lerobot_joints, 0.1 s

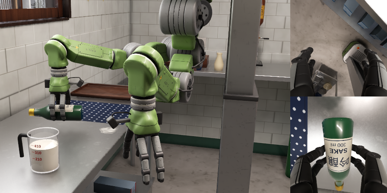R joints -36 29 43 33 132 131 64, 533 132 61, 0 0 -100, -24 97 0, 53, tips 18 -34 147, 18 34 146, -18 34 146, -18 -34 147. L joints 83 -41 88 71 105 165 146, 121 520 84, 0 0 -100, 57 -82 0, 126, tips 18 74 147, 18 -74 147, -18 -74 147, -18 74 147. Torso joints 672. Base. Camera -72 1331 484, 22 -94 -26, -97 -23 2
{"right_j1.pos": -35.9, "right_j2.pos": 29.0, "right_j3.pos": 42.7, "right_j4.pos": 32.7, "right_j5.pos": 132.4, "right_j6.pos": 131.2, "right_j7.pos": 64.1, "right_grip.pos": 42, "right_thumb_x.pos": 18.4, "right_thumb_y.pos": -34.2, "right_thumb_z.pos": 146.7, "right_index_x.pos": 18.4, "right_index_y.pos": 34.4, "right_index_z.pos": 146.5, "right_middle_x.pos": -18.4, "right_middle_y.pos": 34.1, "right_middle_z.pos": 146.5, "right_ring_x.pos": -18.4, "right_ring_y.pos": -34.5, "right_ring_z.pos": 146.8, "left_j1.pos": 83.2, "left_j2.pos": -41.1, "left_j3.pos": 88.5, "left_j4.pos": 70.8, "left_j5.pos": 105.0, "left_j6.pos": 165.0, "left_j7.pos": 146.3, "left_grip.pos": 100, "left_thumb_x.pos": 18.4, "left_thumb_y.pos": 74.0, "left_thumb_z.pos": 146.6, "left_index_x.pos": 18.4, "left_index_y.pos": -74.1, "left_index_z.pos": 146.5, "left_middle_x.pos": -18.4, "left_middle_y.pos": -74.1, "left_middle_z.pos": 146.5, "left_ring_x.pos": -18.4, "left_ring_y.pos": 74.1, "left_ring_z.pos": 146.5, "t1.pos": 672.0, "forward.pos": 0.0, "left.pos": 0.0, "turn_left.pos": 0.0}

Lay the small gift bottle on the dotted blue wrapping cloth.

{"right_j1.pos": -33.2, "right_j2.pos": 22.9, "right_j3.pos": 49.6, "right_j4.pos": 33.1, "right_j5.pos": 130.9, "right_j6.pos": 133.5, "right_j7.pos": 50.9, "right_grip.pos": 30, "right_thumb_x.pos": 18.4, "right_thumb_y.pos": -28.4, "right_thumb_z.pos": 145.7, "right_index_x.pos": 18.4, "right_index_y.pos": 25.4, "right_index_z.pos": 145.5, "right_middle_x.pos": -18.4, "right_middle_y.pos": 25.1, "right_middle_z.pos": 145.5, "right_ring_x.pos": -18.4, "right_ring_y.pos": -25.5, "right_ring_z.pos": 145.8, "left_j1.pos": 83.2, "left_j2.pos": -40.9, "left_j3.pos": 88.2, "left_j4.pos": 70.8, "left_j5.pos": 105.1, "left_j6.pos": 164.9, "left_j7.pos": 146.3, "left_grip.pos": 100, "left_thumb_x.pos": 18.4, "left_thumb_y.pos": 74.0, "left_thumb_z.pos": 146.6, "left_index_x.pos": 18.4, "left_index_y.pos": -74.1, "left_index_z.pos": 146.5, "left_middle_x.pos": -18.4, "left_middle_y.pos": -74.1, "left_middle_z.pos": 146.5, "left_ring_x.pos": -18.4, "left_ring_y.pos": 74.1, "left_ring_z.pos": 146.5, "t1.pos": 672.2, "forward.pos": 0.0, "left.pos": 0.0, "turn_left.pos": 0.0}
